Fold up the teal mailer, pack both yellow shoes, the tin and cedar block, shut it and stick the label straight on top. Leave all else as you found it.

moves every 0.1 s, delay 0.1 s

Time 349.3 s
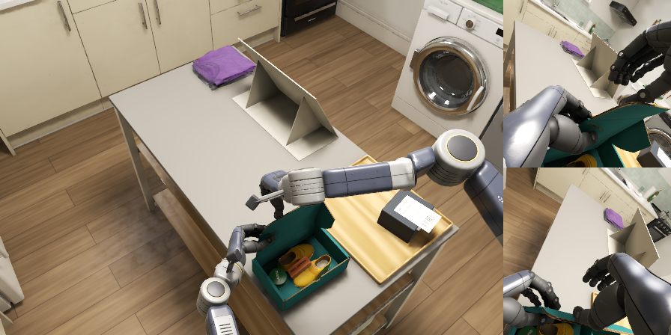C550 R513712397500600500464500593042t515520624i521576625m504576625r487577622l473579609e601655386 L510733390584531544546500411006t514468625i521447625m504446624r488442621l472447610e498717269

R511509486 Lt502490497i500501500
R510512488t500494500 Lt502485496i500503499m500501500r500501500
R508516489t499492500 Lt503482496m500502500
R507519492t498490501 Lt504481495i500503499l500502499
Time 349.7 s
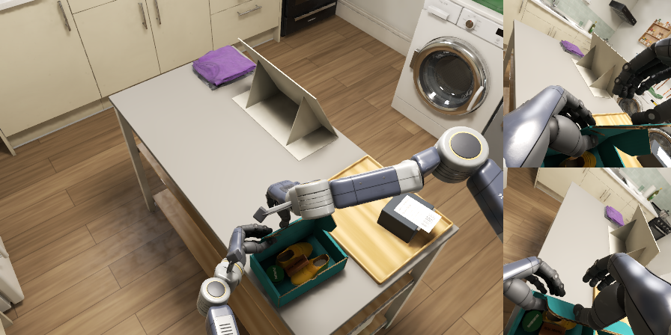C550 R517716391499600500464499593038t516523623i521576625m504576625r487577622l473579609e603655387 L510734390585531543545500411011t512472625i521449624m504445624r488443621l472446610e498717269

R505521494t498489501 Lr500501500
R503523498t498488501 Lt504483496i500500501
R500522502t497489501e497510500 Lt504485496
R500518502t497489501e496507499 Lt503487497i500498500m500499500
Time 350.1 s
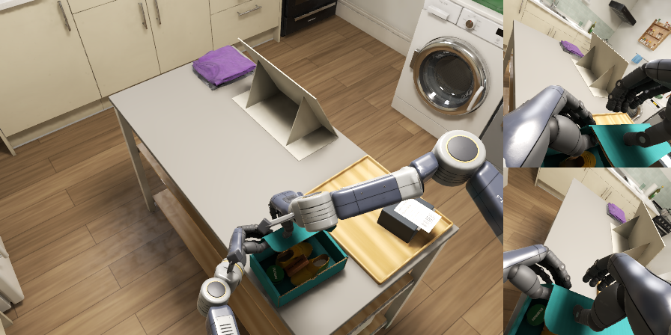C550 R518723390499600500464500593043t516519624i521576625m504576625r487577622l473579609e602659388 L510733390585531543545500411007t513470625i521450624m504447624r488444621l472445610e498717269

Lt503490498i500498500
Rt499498501 Lt502493498l500503499
Rt500501501
Rt500504501 Lt501492498r500501500
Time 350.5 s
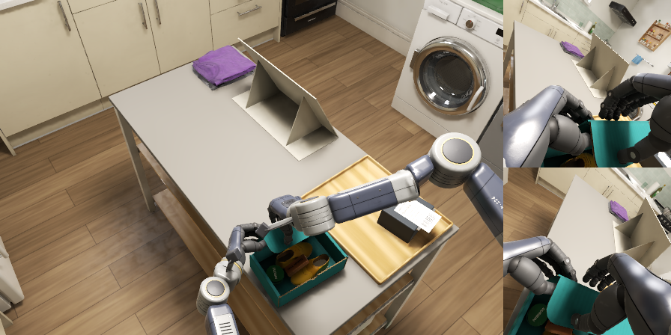C550 R518727390500600500464500593052t513509625i521576625m504576625r487577622l473579609e602660388 L510733391584531544546501411006t514468625i521448624m504445624r488444622l472445610e498717269

Rt501505500 Lt502491498
Rt501506500 Lt502489498i500501500
Rt501507499 Lm500501500r500502499l501503499
Rt501507499 Lt502491497i500502499
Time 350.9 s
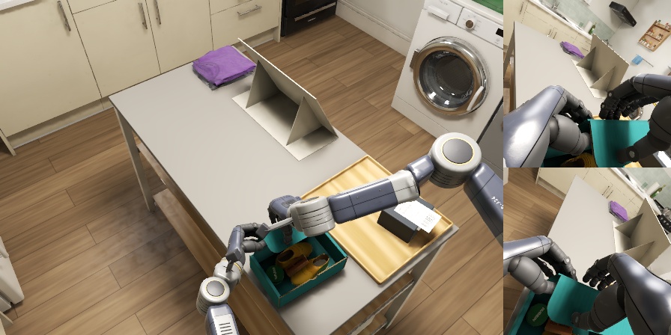C550 R518727390500600500464500593049t514512625i521576625m504576625r487577622l473579609e602660388 L510733391584531544546501411006t514466625i521447625m504445625r488444622l472444610e498717269

Rt501507499 Lt502493498i500501500m500501500
Rt501504500 Lt502495499r500501500l500503499
Rt501506500i500498500m500499500
Rt501509499i500496500m500498499 Lt501496499l500502500
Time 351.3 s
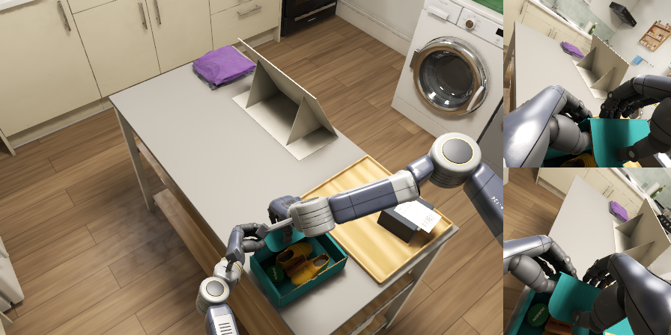C550 R518727390500600500464500593047t514515625i521576625m504576625r487577622l473579609e602660388 L509733391584531544546501411006t514466625i521447625m504445625r487443622l472445610e498717269

L501500497t500499500i500500499m500501500l501500500
Rt501507499i500499500 L499500495t500501500i500499500m500499500r500499500l500499500
Rt501505500i500501500 L498500493t500502500i500498500m500498500r500498499l500498500
Rt501503500i500502500m500501501 L498500493t500503499i500497500m500496499r500496500l500498500
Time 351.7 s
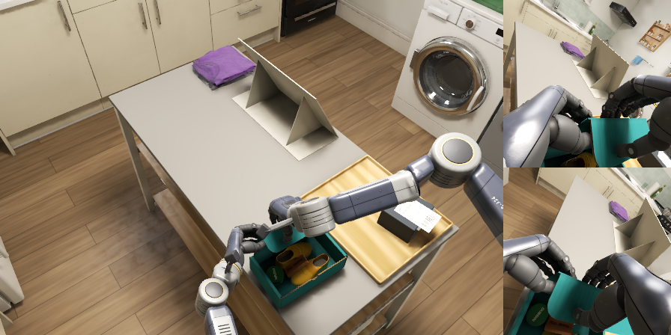C550 R518727390500600500464500593042t515518624i521573625m504575625r487577622l473579609e602660388 L509733389584531544546500411011t514469625i521445626m504443626r487441622l472442610e498717268

Rt500502500 L498500493t500503499i500495499m500496499r500496500l501497500e497497496
L496499493t501510499i500487500m500491499r500486500l500486499
Rt500502500i500501500 L491498490t502512499i500482499m500485500r500486499l500482498
Rt500501500 L487498488t502510499i500487500m500489500r501490499l500486498
